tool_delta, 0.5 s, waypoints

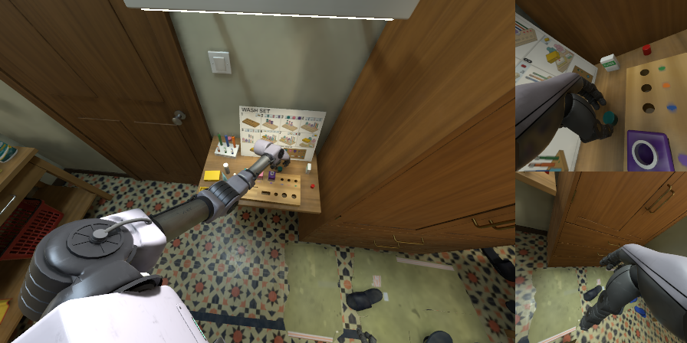R 310 772 -224, 0 100 0, 71 0 70, 96, tips 15 -12 123, 26 105 124, 5 106 125, -16 106 122, -40 102 103. L 128 812 506, 0 100 -1, -91 0 -42, 38, tips 15 -20 124, 23 -73 125, 5 -73 125, -11 -40 66, -27 -38 60. Base. Head 45 60. Camera 856, 0 87 50, 100 0 0

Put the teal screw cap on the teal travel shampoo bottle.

R500500500t500500500i500500500r500500500 L501500518501499501501t500500500i500500500m500500500r500500500l500500500 B500500500
